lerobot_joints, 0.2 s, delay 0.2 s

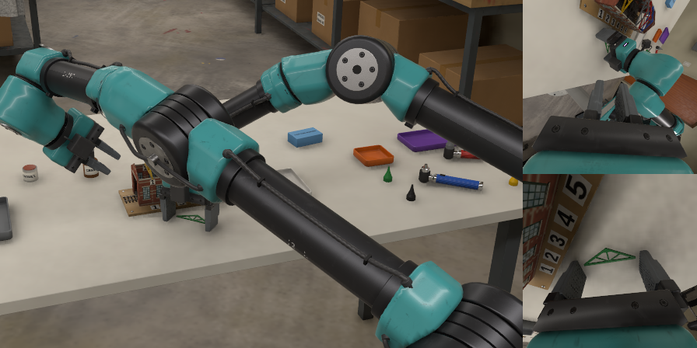R joints -22 71 63 -22 56 104, 759 32 12, 0 0 -100, -92 -38 0, 85. L joints 1 65 32 27 95 -9, 795 193 179, -17 -72 -67, -9 -67 74, 22. Camera -307 872 784, 64 -62 -45, -69 -72 1
{"right_j1.pos": -21.7, "right_j2.pos": 70.7, "right_j3.pos": 62.9, "right_j4.pos": -22.5, "right_j5.pos": 56.4, "right_j6.pos": 103.5, "right_grip.pos": 91, "left_j1.pos": 1.1, "left_j2.pos": 64.6, "left_j3.pos": 31.8, "left_j4.pos": 26.5, "left_j5.pos": 94.7, "left_j6.pos": -9.3, "left_grip.pos": 23}

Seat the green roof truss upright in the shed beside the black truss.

{"right_j1.pos": -21.6, "right_j2.pos": 70.9, "right_j3.pos": 62.7, "right_j4.pos": -22.0, "right_j5.pos": 56.5, "right_j6.pos": 103.2, "right_grip.pos": 75, "left_j1.pos": 1.1, "left_j2.pos": 64.6, "left_j3.pos": 31.8, "left_j4.pos": 26.5, "left_j5.pos": 94.7, "left_j6.pos": -9.3, "left_grip.pos": 23}
